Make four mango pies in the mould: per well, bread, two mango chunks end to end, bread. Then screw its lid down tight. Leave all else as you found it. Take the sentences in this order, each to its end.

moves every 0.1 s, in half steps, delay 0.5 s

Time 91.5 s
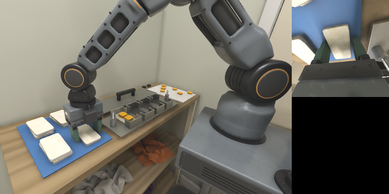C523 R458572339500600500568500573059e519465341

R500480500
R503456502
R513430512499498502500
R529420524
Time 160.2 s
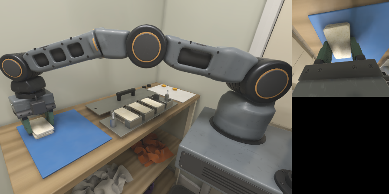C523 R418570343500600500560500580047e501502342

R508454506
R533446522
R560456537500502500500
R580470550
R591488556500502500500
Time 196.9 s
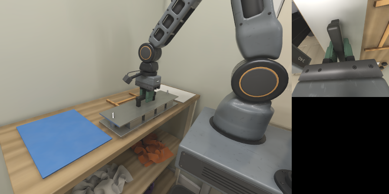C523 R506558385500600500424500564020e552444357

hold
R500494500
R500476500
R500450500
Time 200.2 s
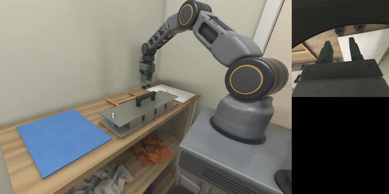C523 R506560464500600500565500576044e544474398

R499530502
R500514500
hold
hold
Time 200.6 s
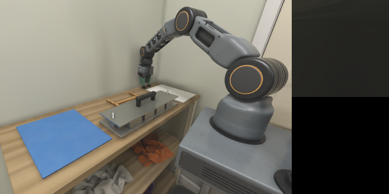C523 R503567467501600500565500576044e542482402

R500500500502500501479
hold
R500502500
hold
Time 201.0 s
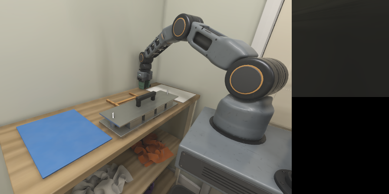C523 R503572467500600500565500576044e541484403

hold
hold
hold
R500500500500500500494
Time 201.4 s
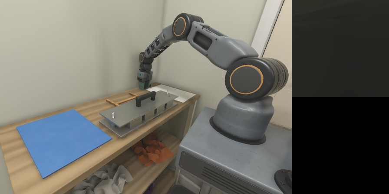C523 R503573467500600501565500576036e541484403

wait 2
R501474498498494499500
R504448495498486499500
R515424476500462500500
R529418454500436500500
R543426432500424500500
R552448417500420500500
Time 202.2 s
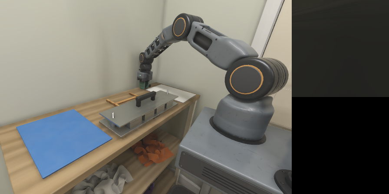C523 R503573467500600500564500577027e541483403

R560468407498420499500
R562480404498420499500
R562490401498420499500
R562496401498422499500
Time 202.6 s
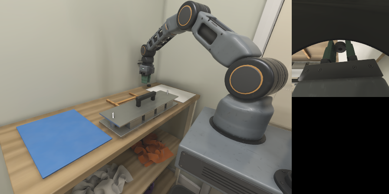C523 R507557460500600501536499593027e547467394

R561498403500424500500
R557500410500428500500
R544500431498444499500
R529500454498462499500
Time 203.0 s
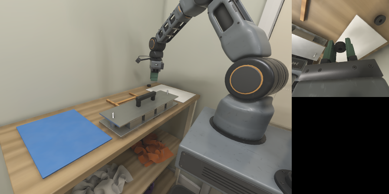C523 R519551441500600500479500598027e556452380

R515500476498480499500
hold
hold
hold
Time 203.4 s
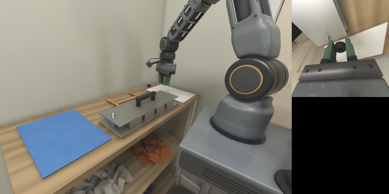C523 R531551422499600500432499574027e563444367

R500502500
R500508500
R500512500
R500512500
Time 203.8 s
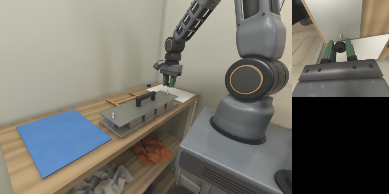C523 R534551417500600499424500565027e565443365

R500512500
R500512500
R500512500503500500500
R500510500
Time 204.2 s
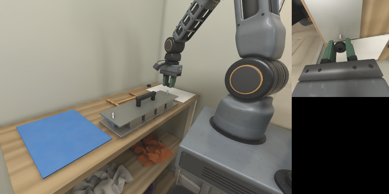C523 R534552417500600499424500565027e564443366

R500510500
R500512500
R500512500
R500512500
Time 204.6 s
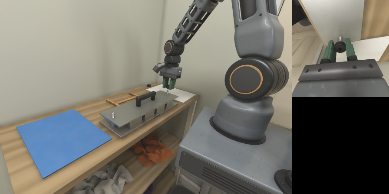C523 R534554417500600499424500565027e563444367

R500512500
R500512500
R500512500
R500512500
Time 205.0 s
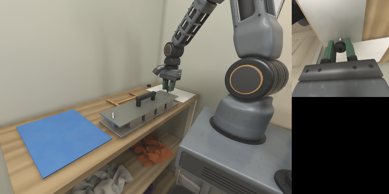C523 R534557417500600501424500565027e562445369

hold
hold
R501502498500526500500
R501502498499554502500
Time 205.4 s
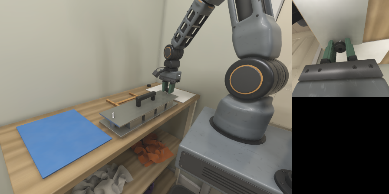C523 R534559417500600501424500565027e561446370

R501502498499580502500
R501502498500598500500
R501502498500606500500
R501502498499608502500
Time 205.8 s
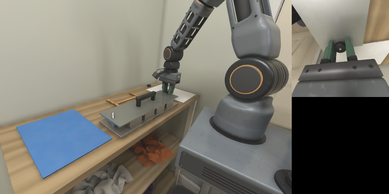C523 R534560417500600501425500566027e561446371

R500502497499608502500
R500502497500608500500
R500502497498608499500
R500502497499608502500
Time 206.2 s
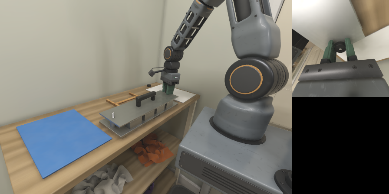C523 R534560417500600501476500597027e561446371

R500502497499608502500
R500502497499608502500
R500502497499608502500
R500502497499608502500
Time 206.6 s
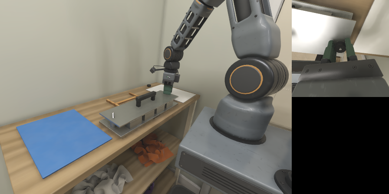C523 R534560417500600501550499586027e561446371

R500502497499608502500
R500504497499608502500
R500504497499608502500
R500504497499608502500
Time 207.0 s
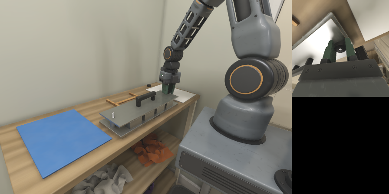C523 R534560417500600501596500526027e561446371

R498504499499608502500
R498504499499608502500
R498504499499608502500
R498504499499608502500
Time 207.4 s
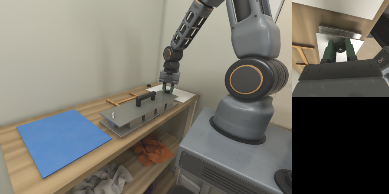C523 R534560417501600500587500451027e561446371

R498504499500608500500
R498504499500606500510
R498504499499592502500
R498504499500572500500
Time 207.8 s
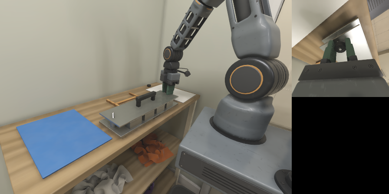C523 R534560417500600500528500404027e561446371

R500504500500540500500
R500500500500514500500
hold
hold
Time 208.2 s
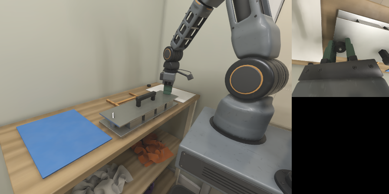C523 R534561417500600500455500411027e561446371

hold
hold
R500500500500472500500
R500500500500440500500
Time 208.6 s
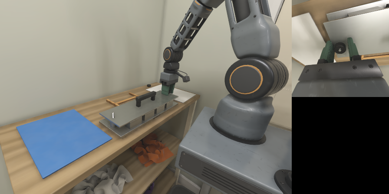C523 R534561417500600500434500425037e561446371

R500500500500412500500
R502498501500394500500
R500498500500384500500
R500500500500382500500
R501500498500382500500
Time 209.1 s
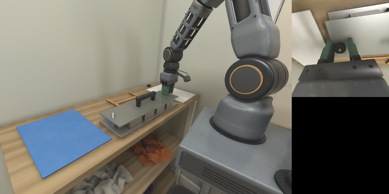C523 R534561417500600500451500413037e561446371

R501500498500382500500
R500498500500382500500
R500500500500382500500
R500500500500382500500
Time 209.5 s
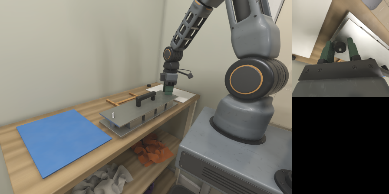C523 R534561417500600500529500404037e561446371

R500500500500382500500
R500500500500382500500
R500500500500382500500
R500500500500382500500
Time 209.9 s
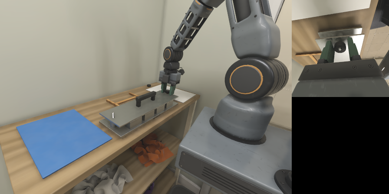C523 R534561417500600500591500459037e561446371

R500500500500382500500
R500500500500382500500
R500500500500382500500
R500500500500382500500
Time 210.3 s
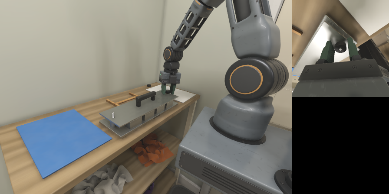C523 R534561417500600500591500542037e561446371

R500500500500382500500
R500500500500382500500
R500500500502382501500
R500500500502382501500
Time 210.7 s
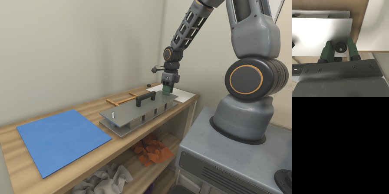C523 R534561417500600500528500596037e561446371

R502500501501382498500
R502500501501382498500
R500500500500386500480
R500500500500402500500
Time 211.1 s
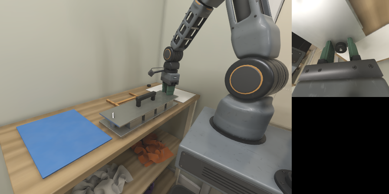C523 R534561417500600500446500584037e561446371

R500500500500422500500
R500500500500456500500
R500500500500484500500
hold
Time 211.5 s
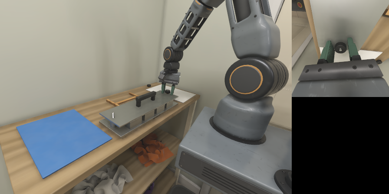C523 R534561417500600500401500515037e561446371

hold
hold
hold
R500500500500528500500
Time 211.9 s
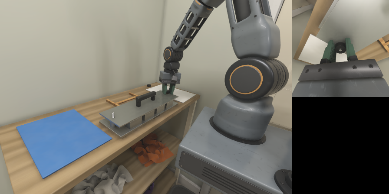C523 R534561417500600500402500479027e561446371

R500500500500556500500
R500500500500582500500
R500500500500600500500
R500500500500608500500
R500500500500610500500
R500498500500610500500
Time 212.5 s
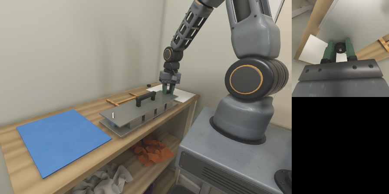C523 R534561417500600500400500492027e561446371

R500498500500610500500
R501498498500610500500
R501498498500610500500
R501498498500610500500
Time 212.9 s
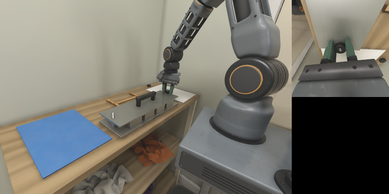C523 R534561417500600500419500559027e561446371

R501498498500610500500
R501498498500610500500
R501498498500610500500
R501498498500610500500
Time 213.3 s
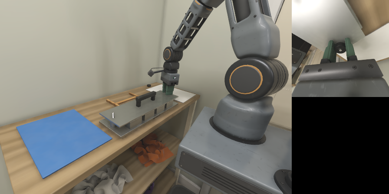C523 R534561417500600500486500599027e561446371

R502498497500610500500
R501498496500610500500
R501498496500610500500
R500498497500610500500
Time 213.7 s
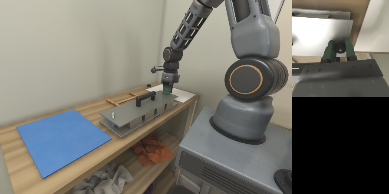C523 R534561417500600500561500579027e561446371

R500498497500610500500
R500498497500610500500
R500498497500610500500
R500498497500610500500
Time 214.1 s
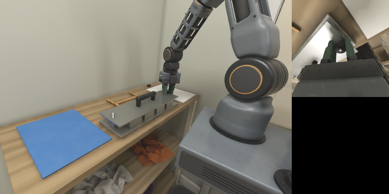C523 R534561418500600500599500512027e561446371

R500498497500610500500
R500498497500610500500
R498498499500608500500
R498498499500610500500
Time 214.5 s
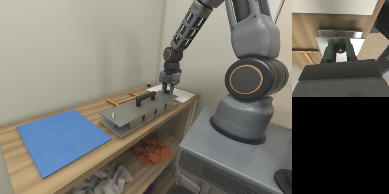C523 R534561418500600500578500437027e561446371

R498498499500608500510
R498498499500592500500
R498498499500572500500
R498498499500540500500
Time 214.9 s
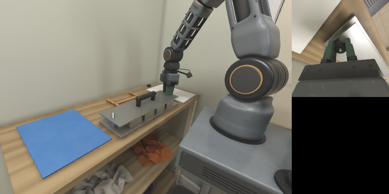C523 R534561417500600500510500400027e561446371

R500498500500514500500
hold
hold
hold
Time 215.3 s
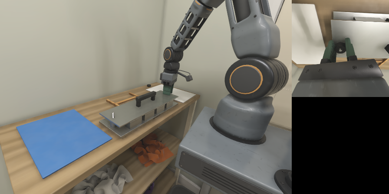C523 R534561417500600500443500418031e561446371

hold
R500500500500472500500
R500500500500440500500
R500500500500410500500
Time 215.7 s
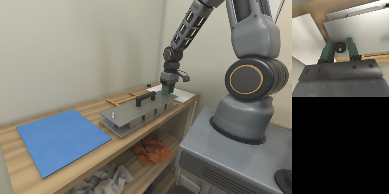C523 R534561417500600500433500425037e561446371

R500500500500392500500
R500502500500384500500
R500502500500382500500
R500500500500382500500
R500500500500382500500
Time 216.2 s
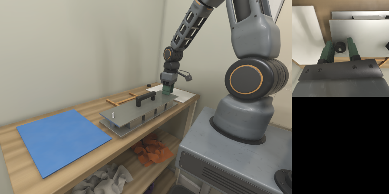C523 R534561417500600500466500406037e561446371

R500500500500382500500
R500500500500382500500
R500500500500382500500
R500500500500382500500
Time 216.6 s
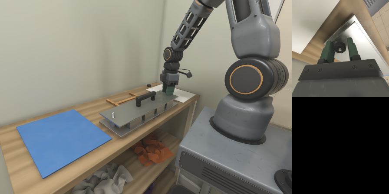C523 R534561417500600500548500412037e561446371

R500500500500382500500
R500500500500382500500
R500500500500382500500
R500500500500382500500
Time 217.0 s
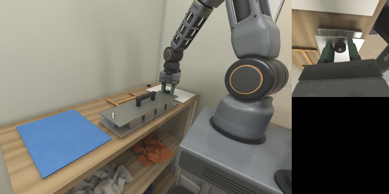C523 R534561417500600500598500479037e561446371

R500500500501382498500
R500500500501382498500
R500500500500382500500
R500500500500382500500
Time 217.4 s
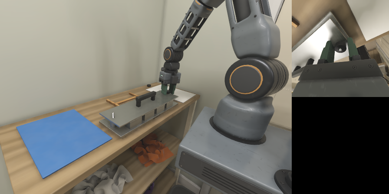C523 R534561417500600500580500560037e561446371

R500500500500382500500
R500500500500382500500
R500500500500382500500
R500500500500382500500
